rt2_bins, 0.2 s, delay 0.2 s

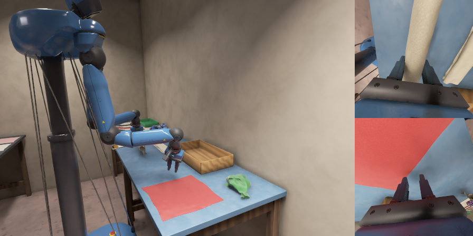R 425 -254 83, 1 34 -94, -76 61 22, 30. L 342 324 96, 0 -1 -100, 100 4 0, 45. Base. Camera 83 -1223 541, 36 92 -17, 93 -37 -4

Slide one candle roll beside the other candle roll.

0 128 128 128 128 128 128 172 138 130 121 128 128 128 142 128 128 128
